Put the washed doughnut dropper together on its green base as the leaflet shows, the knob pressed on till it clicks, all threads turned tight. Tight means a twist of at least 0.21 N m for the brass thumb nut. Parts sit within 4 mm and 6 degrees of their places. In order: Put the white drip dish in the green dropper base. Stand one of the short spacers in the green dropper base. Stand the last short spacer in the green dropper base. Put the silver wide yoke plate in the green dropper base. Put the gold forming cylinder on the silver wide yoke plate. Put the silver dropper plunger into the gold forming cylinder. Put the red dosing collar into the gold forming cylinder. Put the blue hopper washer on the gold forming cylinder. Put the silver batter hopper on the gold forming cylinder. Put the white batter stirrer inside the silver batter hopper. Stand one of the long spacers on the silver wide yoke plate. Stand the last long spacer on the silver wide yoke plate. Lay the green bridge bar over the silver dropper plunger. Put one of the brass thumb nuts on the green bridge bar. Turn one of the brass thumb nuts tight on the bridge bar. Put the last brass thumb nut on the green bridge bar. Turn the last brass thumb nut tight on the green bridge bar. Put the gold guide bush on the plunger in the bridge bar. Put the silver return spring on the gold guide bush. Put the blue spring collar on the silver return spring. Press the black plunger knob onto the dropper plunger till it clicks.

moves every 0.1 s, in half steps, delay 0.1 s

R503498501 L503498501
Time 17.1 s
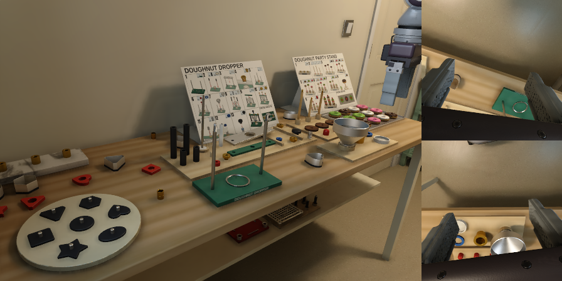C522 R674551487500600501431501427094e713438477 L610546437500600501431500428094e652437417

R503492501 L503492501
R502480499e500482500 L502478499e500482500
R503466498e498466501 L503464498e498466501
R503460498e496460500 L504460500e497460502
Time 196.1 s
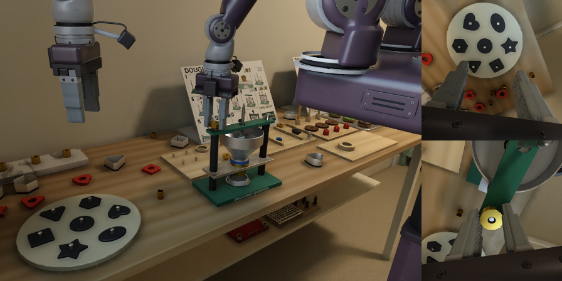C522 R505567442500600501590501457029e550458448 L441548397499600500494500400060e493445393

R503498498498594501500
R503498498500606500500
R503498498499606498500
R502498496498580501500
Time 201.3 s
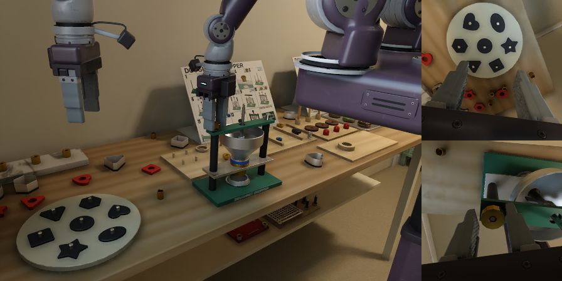C522 R504567442500600501555499583037e550459448 L441548397499600500494500400060e494445393

R504498500498478501500
hold
R503498501500502500489
hold
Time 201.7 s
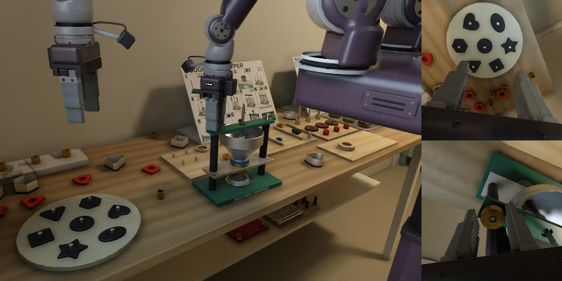C522 R505567442500600500539500592035e550459448 L441548397499600500494500400060e494445393

hold
hold
R502498499501500502497
hold
hold
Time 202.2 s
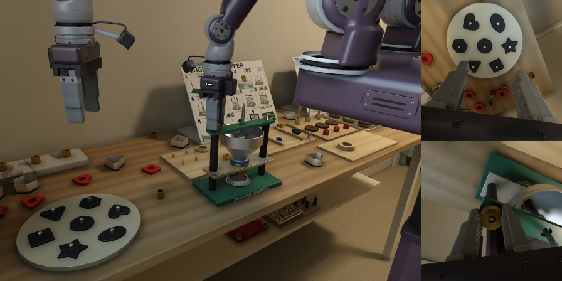C522 R505567442500600501539499592028e550459448 L441548397499600500494500400060e493445393

R502498499500546500500
R502498499498592501500
R503498498498608501500
R503498498500610500500
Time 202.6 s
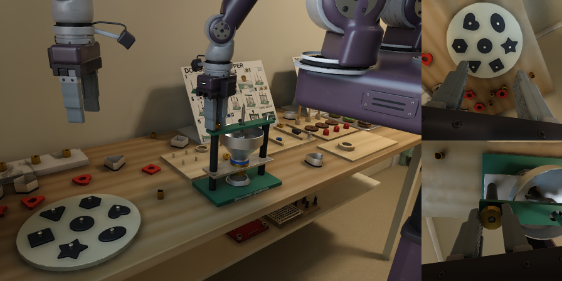C522 R505567442500600501575500566028e551459448 L441548397499600500494500400060e493445393

R503500498500610500500
R503500498500610500500
R503500498500610500500
R503500498498608501500
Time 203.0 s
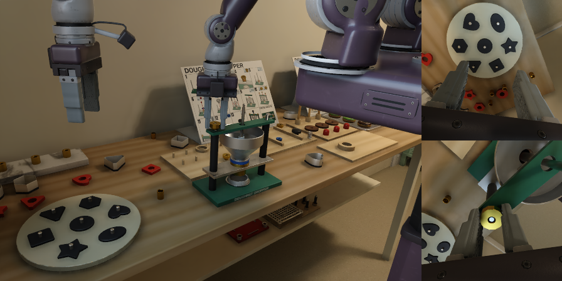C522 R504567442500600501599500489028e551459448 L441548397499600500494500400060e494445393

R503498498498610501500
R503498498499610498500
R503498498499608498500
R503498498498610501500
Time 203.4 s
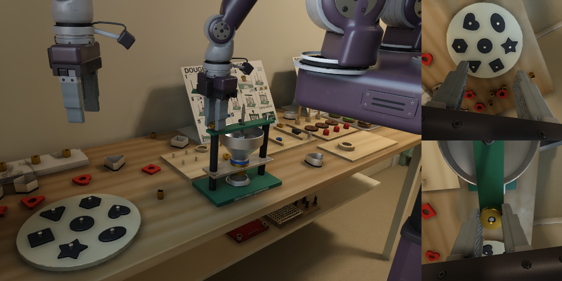C522 R504567442500600501559501419028e551459448 L441548397499600500494500400060e494445393

R503498498498610501500
R503498498500610500500
R503500498500610500500
R503500498498610501500
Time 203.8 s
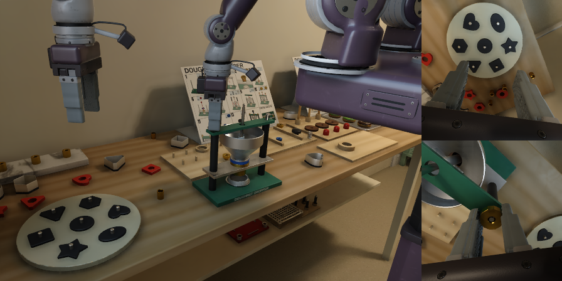C522 R504567442500600501479501402028e551459448 L441548397499600500494500400060e494445393

R503498498498610501500
R503498498498610501500
R503498498498610501500
R502498496498608501500
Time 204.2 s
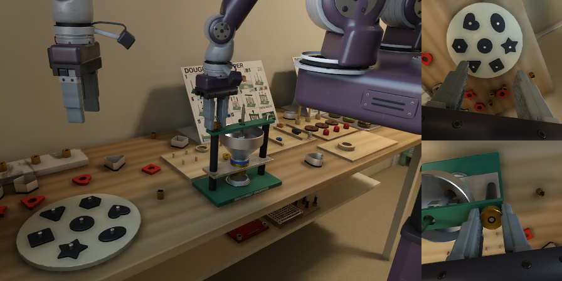C522 R504567442500600501413500450028e551459448 L441548397499600500494500400060e494445393

R502498496498608501500
R502498496498610501500
R502498496498610501500
R502498496498608501500
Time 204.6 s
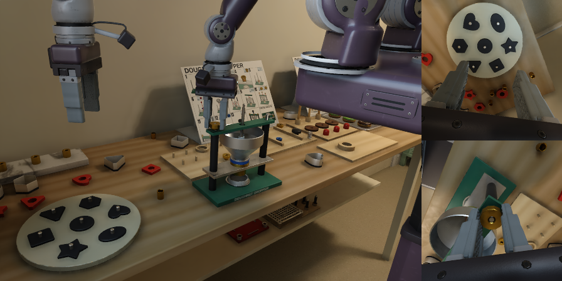C522 R505567442500600501405500530028e551459448 L441548397499600500494500400060e494445393

R502498496500608500500
R502498496500602500510
R502498496498564501500
R503500498498514501500
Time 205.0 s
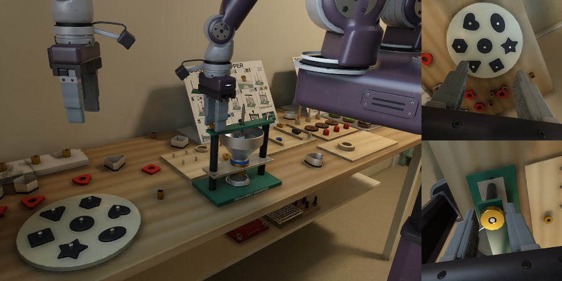C522 R504567442500600501452499588038e550459448 L441548397499600500494500400060e494445393

R504500502500456500500
R504498502500412500500
R503498501500394500500
R503498501500390500500
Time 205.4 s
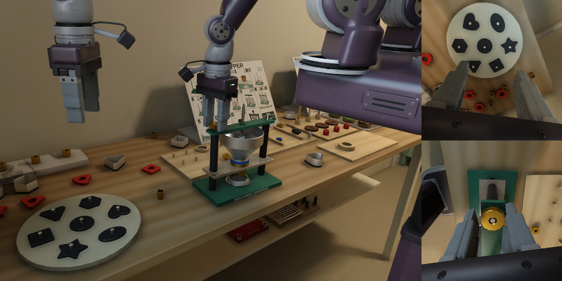C522 R505567442500600501421500561038e550459448 L441548397499600500494500400060e494445393

R503498501500392500500
R503498501498392501500
R503498501498390501500
R503498501500390500500
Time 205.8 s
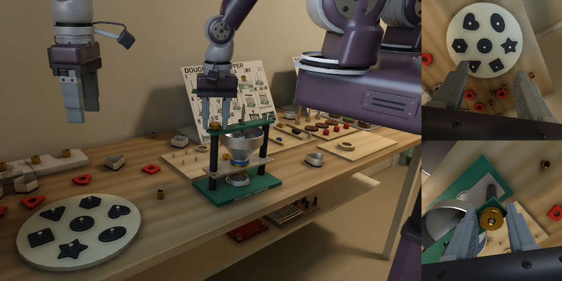C522 R504567442500600500401500483038e551459448 L441548397499600500494500400060e494445393

R504498500500392500500
R503498498500392500500
R503498501501390502500
R503500501501392502500
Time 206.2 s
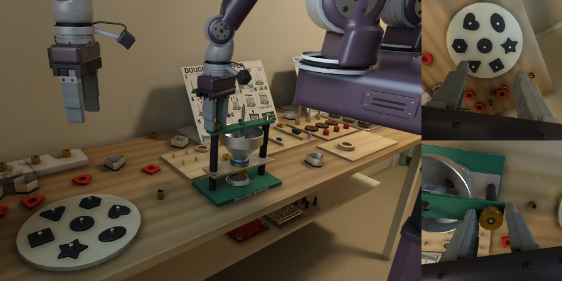C522 R504567442500600500447500415038e551459448 L441548397499600500494500400060e494445393

R503498501500392500500
R503498501500390500500
R503498501500392500500
R504498500500392500500e493498497 Le497504499
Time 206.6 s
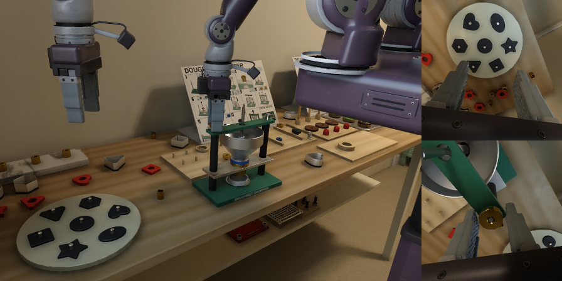C522 R504567442500600500527500404038e551459448 L441548397499600500494500400060e494445393

R503498501501392502500
R503498501501390502500
R504500500500392500500
R503498498500390500500
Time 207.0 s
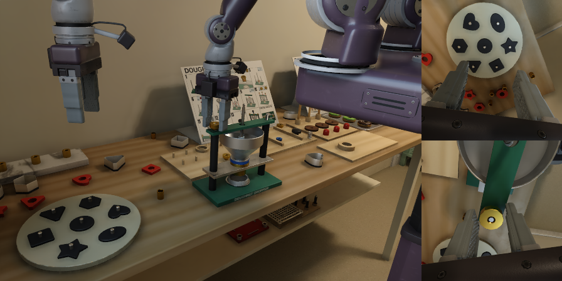C522 R504567442500600500589500455038e550459448 L441548397499600500494500400060e494445393

R503498501501390502500
R503498501501392502500
R503498501500392500500
R503498501500390500500
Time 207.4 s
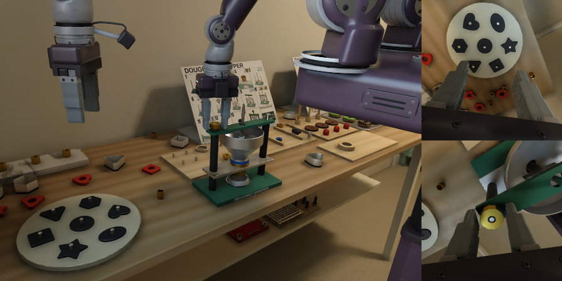C522 R504567442500600500593500536038e550459448 L441548397499600500494500400060e494445393

R503498501500390500500
R504498500501400502500
R504498500501438502500
hold
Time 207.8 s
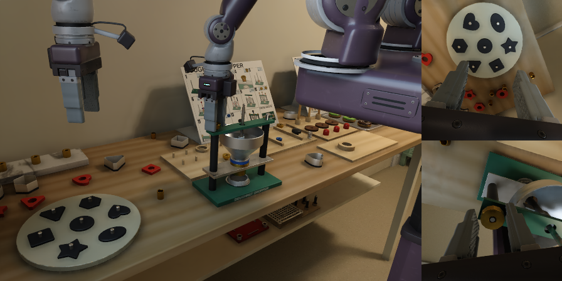C522 R505567442500600501543499590038e550459448 L441548397499600500494500400060e494445393

hold
R502498499500500500488
hold
hold
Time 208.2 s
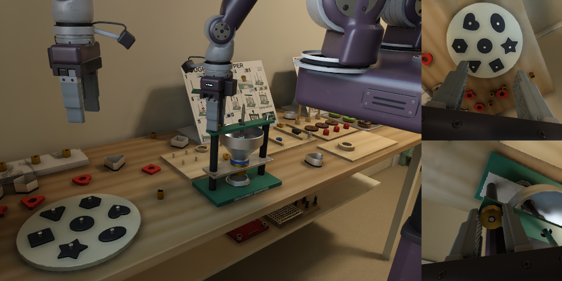C522 R505567442500600501539499592029e550459448 L441548397499600500494500400060e494445393

hold
R502498499498500501496
hold
hold
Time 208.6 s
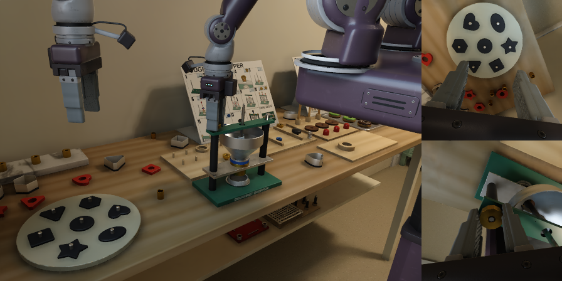C522 R505567442500600501539499592029e550459448 L441548397499600500494500400060e494445393

R502498499500548500500
R502498499500594500500
R502498499498608501500
R502498499500610500500
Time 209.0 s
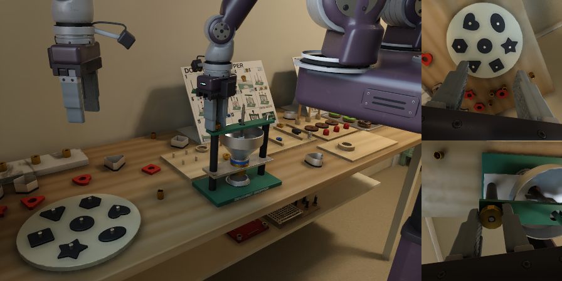C522 R505567442500600501575499566029e550459448 L441548397499600500494500400060e494445393

R502498499500610500500
R502498499500608500500
R502498499500608500500
R503498501500610500500
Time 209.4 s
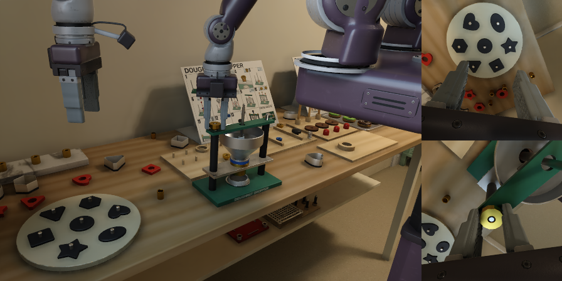C522 R504567442500600501599500489029e550459448 L441548397499600500494500400060e494445393

R504498500500608500500
R504498500500608500500
R504498500500610500500
R504498500500610500500
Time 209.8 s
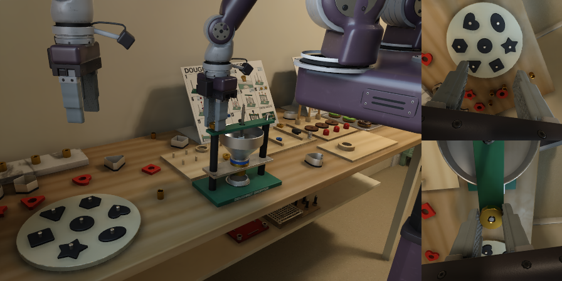C522 R504567442500600501558501419029e550459448 L440548397499600500494500400060e494445393

R504498500500608500500
R505500497500608500500
R505500497500610500500
R505498497498608501500
